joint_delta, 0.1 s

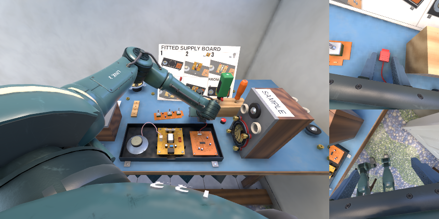R joints 116 45 -96 106 -69 97 -119, 420 -181 308, 0 0 -100, 0 -100 0, 110. L joints 85 29 -119 87 43 -72 118, 577 236 16, 51 41 -76, 62 -79 0, 31. Torso joints 395. Base. Head 40 45. Camera 92 52 526, 55 45 -70, 64 -77 0

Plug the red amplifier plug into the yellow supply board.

R500500500499500500500500 L499500500500500501500469 B500500500
